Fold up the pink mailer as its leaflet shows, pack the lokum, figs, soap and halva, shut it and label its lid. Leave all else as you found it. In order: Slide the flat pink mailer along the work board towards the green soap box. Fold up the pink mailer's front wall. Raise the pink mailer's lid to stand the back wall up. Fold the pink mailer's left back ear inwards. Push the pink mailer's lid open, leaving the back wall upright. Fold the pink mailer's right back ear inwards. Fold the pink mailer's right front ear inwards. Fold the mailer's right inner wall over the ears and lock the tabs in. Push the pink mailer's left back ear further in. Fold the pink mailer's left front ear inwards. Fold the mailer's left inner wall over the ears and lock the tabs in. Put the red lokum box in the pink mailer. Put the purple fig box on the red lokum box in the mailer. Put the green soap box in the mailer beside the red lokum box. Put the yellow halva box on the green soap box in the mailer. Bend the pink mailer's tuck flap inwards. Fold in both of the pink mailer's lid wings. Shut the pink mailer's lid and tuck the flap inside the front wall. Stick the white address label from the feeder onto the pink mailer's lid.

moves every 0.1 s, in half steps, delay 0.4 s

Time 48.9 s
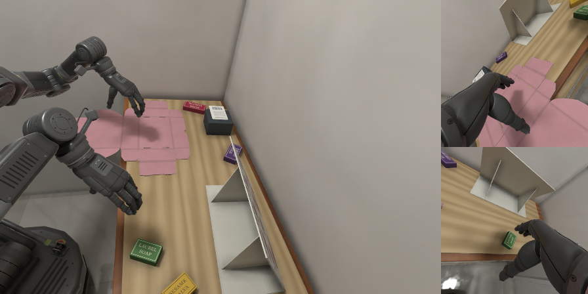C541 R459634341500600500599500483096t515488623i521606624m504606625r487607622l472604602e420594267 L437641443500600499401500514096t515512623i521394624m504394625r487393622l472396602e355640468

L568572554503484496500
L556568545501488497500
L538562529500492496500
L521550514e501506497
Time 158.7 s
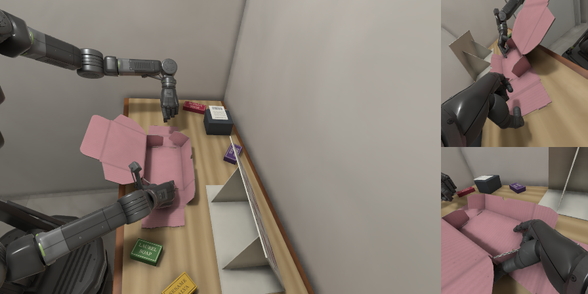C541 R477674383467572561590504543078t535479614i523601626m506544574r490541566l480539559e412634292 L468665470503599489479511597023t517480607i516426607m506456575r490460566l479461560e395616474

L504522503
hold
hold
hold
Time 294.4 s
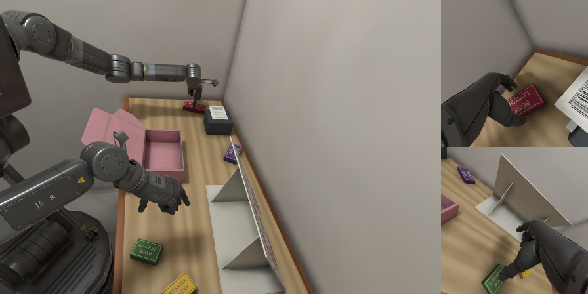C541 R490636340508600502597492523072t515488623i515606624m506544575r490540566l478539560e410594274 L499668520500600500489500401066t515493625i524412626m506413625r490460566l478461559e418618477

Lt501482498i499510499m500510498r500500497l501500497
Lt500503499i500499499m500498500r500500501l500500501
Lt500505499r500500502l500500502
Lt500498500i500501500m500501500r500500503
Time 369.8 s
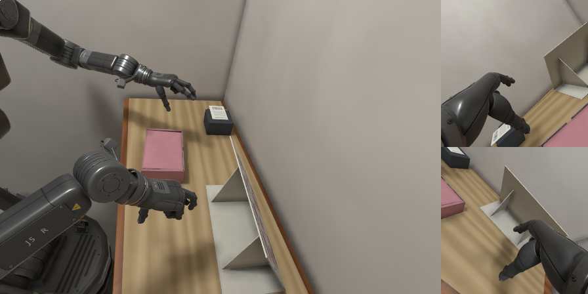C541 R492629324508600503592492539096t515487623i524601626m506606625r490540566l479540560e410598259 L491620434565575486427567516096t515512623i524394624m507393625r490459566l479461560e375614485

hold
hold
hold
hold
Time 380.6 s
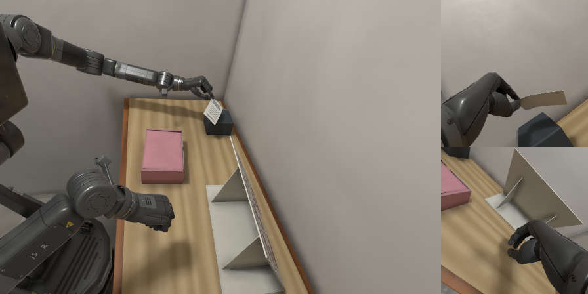C541 R483644340508600504590492542005t515537625i524557625m506557626r490540566l479540560e410627270 L515634474581553474448585510000t515460623i517450625m506455563r490457556l478458550e388618491

R448496614502488499500 L435506392490572507500
R449498612500488500500 L425508399490572507500
R449498612500488500500 L422510401489572506500
R451498608500490500500 L426512406491570505500
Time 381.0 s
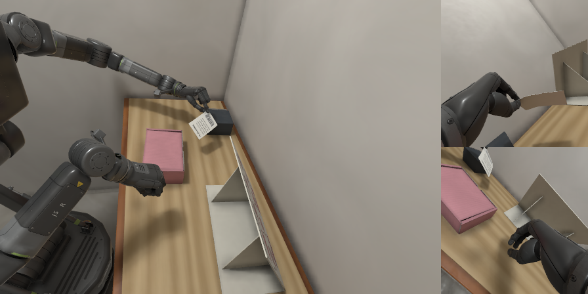C541 R474644362507600504587491548005t515537625i524557625m506557626r490540566l479540560e416631284 L509635451563554444452584525000t515460623i517450625m506455563r490457556l478458550e395610494

R460498590502492499500 L444518426495554503500
R471498564502494499500e509496550 L466522454496534502500
R481498533 L483516477498516501500
R492496511500498500500
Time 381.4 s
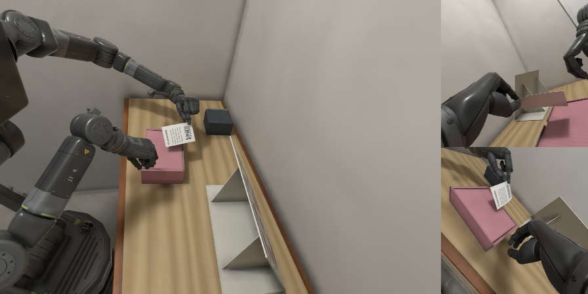C541 R463644388507600505583492556005t515537625i524557625m506557626r490540566l479540560e420633302 L490638429521550416466584542000t515460623i517450625m506455563r490457556l478458550e402610491

L498498496500502500500
L498496496
hold
L500504500499498503500
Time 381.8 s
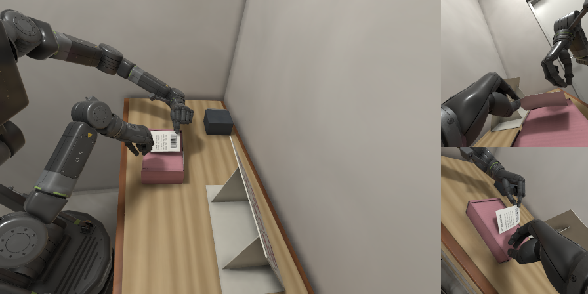C541 R460644395507600505581491558005t515537625i524557625m506557626r490540566l479540560e421633308 L487641425512550414470584544000t515460623i517450625m506455563r490457556l478458550e406613487

L500516504494494510500
L499526507492492511500
L499530507494494510500
R505502504 L499528507497496506500
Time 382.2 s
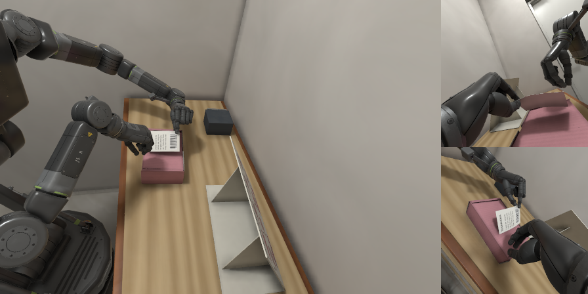C541 R460644395507600505581491558005t515537625i524557625m506557626r490540566l479540560e421633308 L487642425512549414469584544000t515460623i517450625m506455563r490457556l478458550e406613487

R514508517 L496526509
R524514532 L495524512
R532518542e518478529 L497522511
R533522544e528466523 L497516506
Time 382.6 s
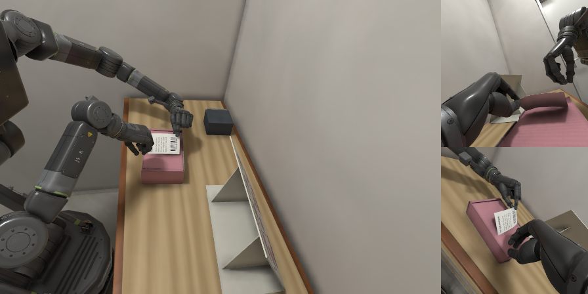C541 R460644395507600505581491558005t515537625i524557625m506557626r490540566l479540560e421633309 L487648426512546412462584539000t515460623i517450625m506455563r490457556l478458550e406616485

R533522539e531462520
R526522531e525468516 L497500499
R517522523e518472508
R509522513e514478501
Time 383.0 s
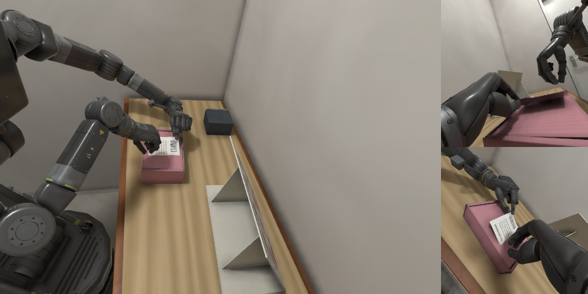C541 R467648403507600505581492558005t515537625i524557625m506557626r490540566l479540560e424629314 L487653429512546412461584539000t515460623i517450625m506455563r490457556l478458550e406618484

R504520507e509486500
R501514502e504494500
R500506500e503498501 L499496498
hold
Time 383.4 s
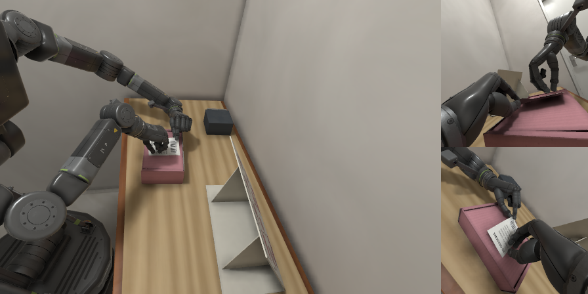C541 R471653409507600505581492558005t515537625i524557625m506557626r490540566l479540560e429623316 L486653429512546412461584539000t515460623i517450625m506455563r490457556l478458550e406618484

hold
Lt502492498
R499502498
R497496504e503492505
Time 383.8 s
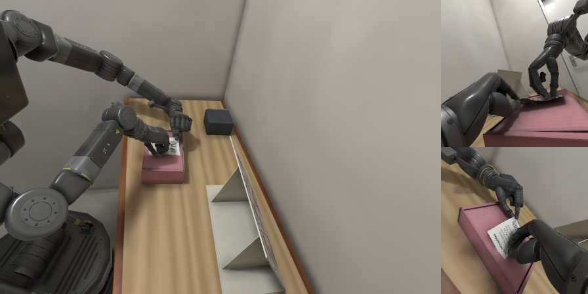C541 R471655409507600505581491558005t515537625i524557625m506557626r490540566l479540560e430622316 L486653429512546412461584539000t515460623i517450625m506455563r490457556l478458550e406619484

R494492510e507484510
R491492516t500499499e509482513
R490498519e507486517
R492504515e507488512
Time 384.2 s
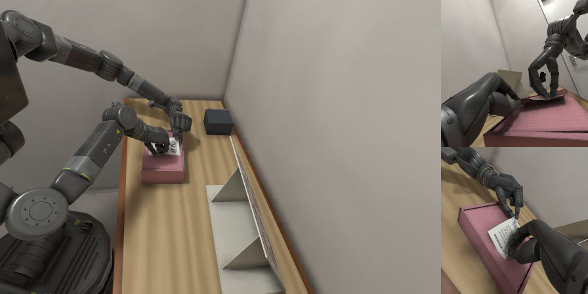C541 R471655409507600505581491558005t515537625i524557625m506557626r490540566l479540560e430621316 L487653429512546412461584539000t516460624i517450625m506455563r490457556l478458550e406618484

R495508507e506490506
R498508501t500500501e504494503
Rt501499501i500499500
Rt501503499i499497499m500497498r500500499l500500499
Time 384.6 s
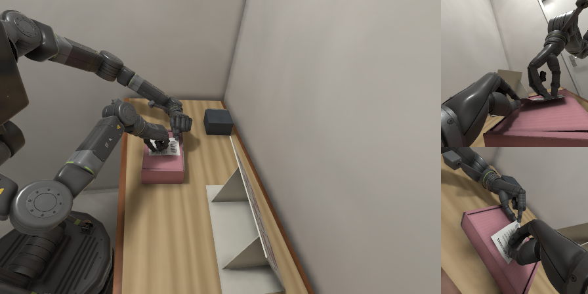C541 R470655413507600505581491558006t515536624i524557625m506557626r490540566l479540560e432618319 L487653429512546412461584539000t516460624i517450625m506455563r490457556l478458550e406618484

Rt501500500i499500500m500500499r499500500l500499500
Ri500501500r500500501
Rt501499501m500502501r500500501 Lt501496499i501506498
Lt500499500i500500501
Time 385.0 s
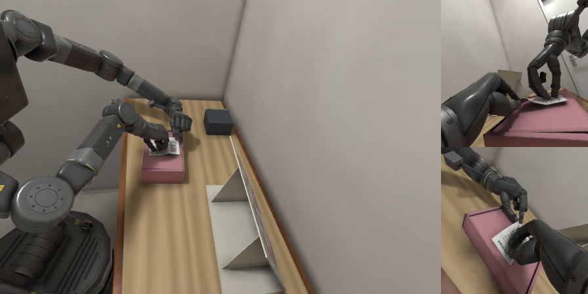C541 R470655414507600505581491558004t514537624i523555625m506556625r490540566l479540559e432617319 L486653429512546412461584539000t516460624i517450625m506455563r490457556l478458550e406618484

Lt500501500i500499500
Rt502499501 Lt500502500i500499500
Lt500503500i499497500
R498506496t502498501 Lt500503500i499492501
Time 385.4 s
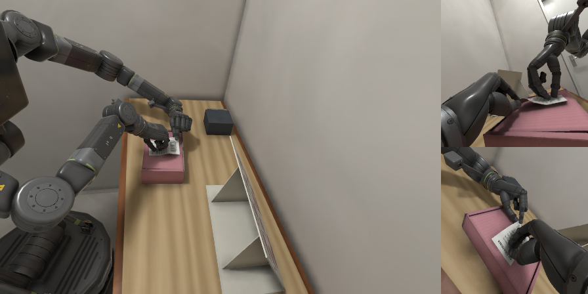C541 R470655414507600505581491558005t514537624i524557625m506557625r490540566l479539560e432617319 L486653429512546412461584539000t515460624i517448626m506455563r490457556l478458550e406618484

Lt500509500i498486500m500501504r500502504l500501503
Lt500516499i498483499m500501506r500501503
Lt500517499i498485498r500502507l501502506
Lt500514499i499491500m500500503l500501503
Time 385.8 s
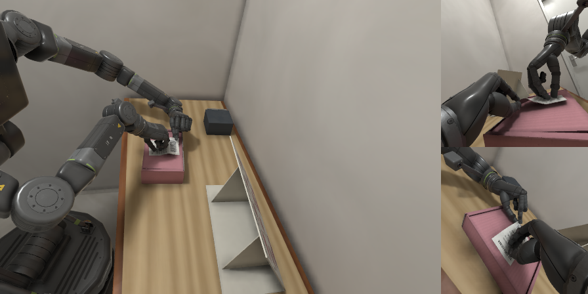C541 R470655414507600505581491558004t515538624i524557625m506557625r490540566l479539560e432617319 L486653429512546412461584539000t515464624i517448626m506455563r490457556l478458551e406618484

Rt502497501 L497498499500500500500t500510500m500500502r500500504
L498500501t500509501m500500502r500500502l500500502
Lm500500502r500500502
Rt501496501 Lt500508501m500500502
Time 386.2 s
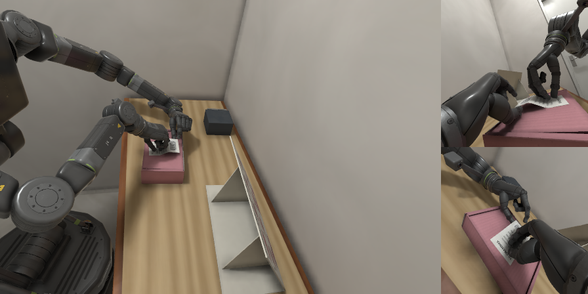C541 R470655414507600505581491558004t515538624i524557625m506557625r490540566l479539560e432617319 L487652429512546412461584539017t515476623i515432625m507456568r490459562l478460556e406618484

Lm500500502r500500502l500500502
Lt499507502m500500502r500501501
L497504506m500500502
Rt501495501 L494502519m500500502l501501501
